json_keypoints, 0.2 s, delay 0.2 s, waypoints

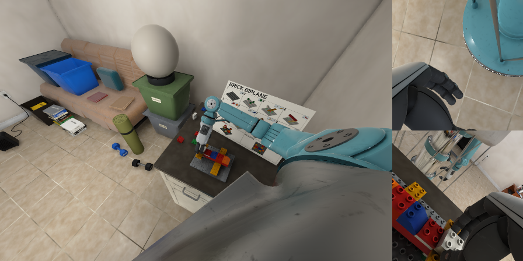R 370 -277 988, 5 3 -100, -46 89 0, 25, tips 15 27 124, 21 67 125, 4 68 124. L -76 280 593, -69 6 -72, -73 -3 69, 52, tips 15 -13 124, 21 -80 125, 4 -80 125. Base. Head -34 49. Camera 87 -43 1534, 55 -37 -75, -57 -82 0
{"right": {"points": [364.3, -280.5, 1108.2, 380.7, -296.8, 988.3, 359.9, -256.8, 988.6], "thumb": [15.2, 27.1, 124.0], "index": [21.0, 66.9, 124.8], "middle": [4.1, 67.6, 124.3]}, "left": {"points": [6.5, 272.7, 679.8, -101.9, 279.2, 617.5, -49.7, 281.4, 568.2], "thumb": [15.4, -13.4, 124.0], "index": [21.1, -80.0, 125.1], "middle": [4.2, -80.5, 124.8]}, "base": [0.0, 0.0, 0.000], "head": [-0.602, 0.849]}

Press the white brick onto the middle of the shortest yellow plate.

{"right": {"points": [364.2, -281.3, 1093.3, 376.7, -291.1, 973.4, 362.7, -264.1, 973.5], "thumb": [19.2, 65.0, 107.0], "index": [20.0, 41.7, 115.6], "middle": [4.7, 56.2, 120.1]}, "left": {"points": [7.4, 272.8, 679.9, -100.9, 278.8, 617.0, -48.4, 281.2, 568.0], "thumb": [15.3, -13.3, 124.4], "index": [21.1, -80.3, 125.6], "middle": [4.2, -80.5, 125.3]}, "base": [0.1, 0.1, -0.001]}
